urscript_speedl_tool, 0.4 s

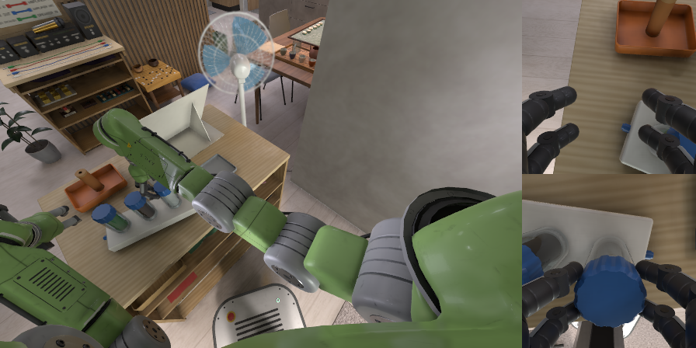R -329 560 351, 0 100 -1, 77 0 64, 43, tips 19 -29 147, 18 30 147, -18 30 147, -18 -28 147. L -565 520 194, -48 78 40, 64 -1 77, 55, tips 18 35 147, 18 -36 146, -18 -35 147, -18 36 147. Base. Camera 713, 0 81 59, 100 0 0

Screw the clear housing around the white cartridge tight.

speedl(in_tool([0.000, 0.000, 0.000, 0.00, 0.00, 0.10]), a=5) # right
rq_move(207) # right
set_thumb([-0.002, 0.068, -0.036]) # right
set_index([0.000, -0.091, -0.062]) # right
set_middle([0.000, -0.089, -0.055]) # right
set_ring([0.000, 0.089, -0.057]) # right
speedl(in_tool([0.000, 0.000, 0.000, 0.00, 0.00, 0.00]), a=5) # left
rq_move(143) # left
set_thumb([0.000, 0.000, 0.000]) # left
set_index([0.000, 0.000, 0.000]) # left
set_middle([0.000, 0.000, 0.000]) # left
set_ring([0.000, 0.000, 0.000]) # left
set_base([0.000, 0.000, 0.000])
